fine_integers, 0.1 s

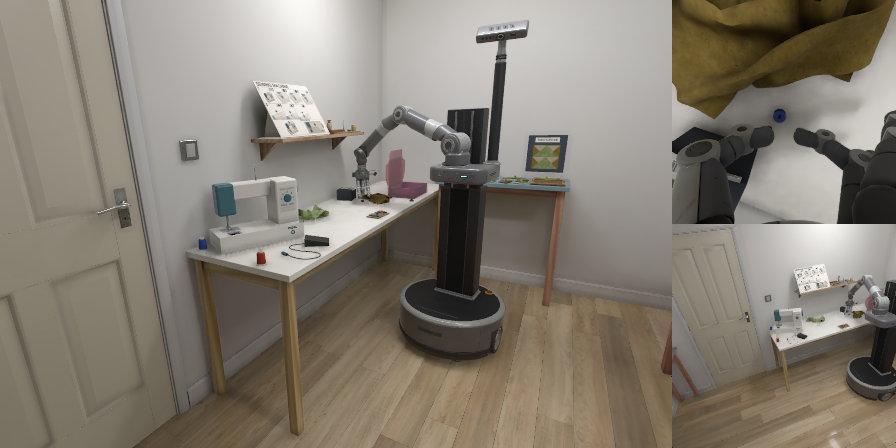R -49 -667 52, 0 0 -100, 76 65 0, 23, tips 0 -24 158, 30 125 157, 0 22 160, -30 120 161. Base. Camera 1952 720 533, -75 -61 -27, -62 78 -3
-4892,-66747,5213,13117,28534,51,2281,0,-2412,15762,3034,12485,15671,0,2199,15998,-3034,12013,16103,0,0,0

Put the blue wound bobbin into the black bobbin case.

-5343,-66984,5050,13015,28580,-11,2375,0,-2403,15860,3034,12545,15645,0,2223,15992,-3034,12317,15801,-10,0,1
